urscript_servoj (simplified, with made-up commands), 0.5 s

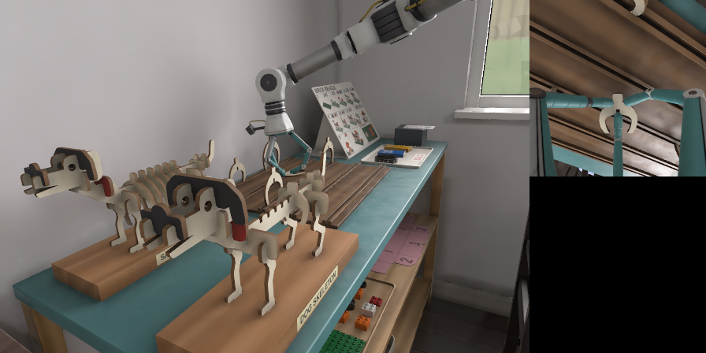R joints 62 69 -85 62 -86 74 -68, 463 -548 17, -13 6 -99, -51 -86 1, 21, tips 0 -15 167, 16 9 167, -16 10 168. Torso joints 458. Base. Camera 471 459 342, 6 -95 -29, -100 -4 -5
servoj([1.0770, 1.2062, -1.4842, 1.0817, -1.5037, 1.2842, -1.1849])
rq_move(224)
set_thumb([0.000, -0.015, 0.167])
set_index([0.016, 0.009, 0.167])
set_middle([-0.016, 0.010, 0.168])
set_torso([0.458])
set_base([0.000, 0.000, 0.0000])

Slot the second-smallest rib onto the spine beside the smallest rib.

servoj([1.0561, 1.3037, -1.4812, 1.2751, -1.5127, 1.2430, -0.7700])
rq_move(245)
set_thumb([0.000, -0.011, 0.165])
set_index([0.013, 0.007, 0.165])
set_middle([-0.010, 0.006, 0.165])
set_base([0.000, 0.000, -0.0003])
